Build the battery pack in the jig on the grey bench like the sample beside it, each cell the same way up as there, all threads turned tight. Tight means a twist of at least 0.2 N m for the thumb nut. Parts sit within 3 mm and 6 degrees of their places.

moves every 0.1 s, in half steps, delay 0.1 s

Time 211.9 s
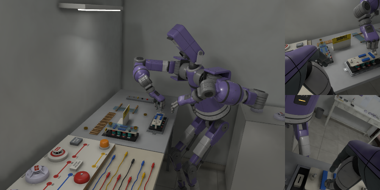C521 R536664630509599512587498450009t515530624i516564626m506544569r490542562e498604701 L564632550510591541597500476096t515512623i521394624m504394625r487393622e653605535

R470496640517562488500m500500502r500499503e572504675
R472500641511562490500m500500502r500499502e603514676
R473506642507562494500m500500502
R474510644503562497500m500500502
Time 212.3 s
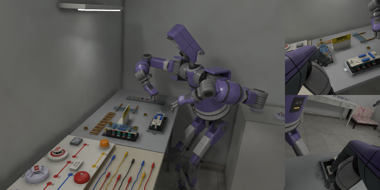C521 R530663659523596513556498417009t515530624i516564626m507544571r490541566e512605738 L564632550510591541597500476096t515512623i521394624m504394625r487393622e653605535

R474512646502564501500m500500502e683528624
R474516646501562507500e690532590
R474520646501562512500m500500501e693530563
R476522641503560517500e679524530
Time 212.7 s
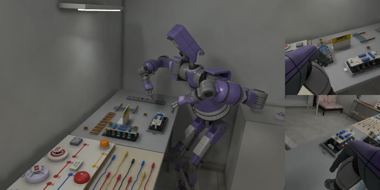C521 R525666689524597502512499401009t515530624i516564626m507544574r490540566e550611766 L564632550510591541597500476096t515512623i521394624m504394625r487393622e653605535

R477526639505560522500e665520509
R479532635507560527500e646516491
R480538616508550526500e611514487
R486542584509536519500e570510486
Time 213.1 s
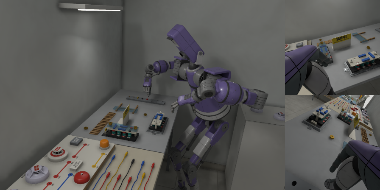C521 R519672718508600496468499405009t515530624i516564626m507544574r490540566e585616769 L564632550510591541597500476096t515512623i521394624m504394625r487393622e653605535

R491538549508520512500e535508491
R495530522e513506495 Le501502498
R498518504e500502500
R498508499502500501500e496500500
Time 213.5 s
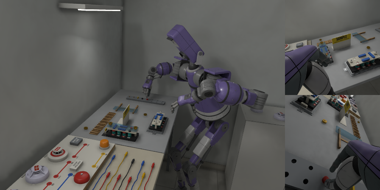C521 R517679726500600499457499410009t515530624i516564626m507544574r490540566e595618767 L564632550510591541597500476096t515512623i521394624m504394625r487393622e653606535

R500502500e500500500
Re500500500
hold
hold
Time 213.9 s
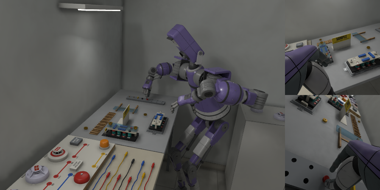C521 R517680726500600500456500410009t515530624i516564626m507544574r490540566e595618767 L564632550510591541597500476096t515512623i521394624m504394625r487393622e653605535

R499510502t500497500i499502499
R501520503
R501522503t500498500
R500518500
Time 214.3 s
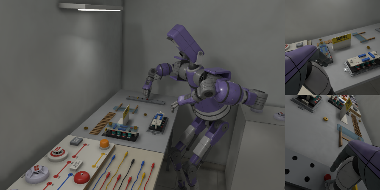C521 R517683727500600500456500410012t515527624i515565625m507544574r490540566e595618767 L564632550510591541597500476096t515512623i521394624m504394625r487393622e653605535

R500514500
R500512500
hold
hold
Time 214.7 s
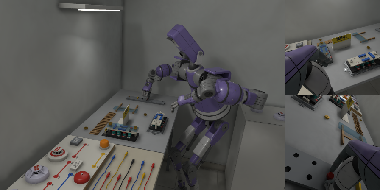C521 R517685727500600500457500410012t515527624i515566625m507544574r490540566e594619767 L564632550510591541597500476096t515512623i521394624m504394625r487393622e653605535

hold
Rt500506500i500497501
hold
Ri500496500
Rt500505500i501493500
Rt500504500i501493500
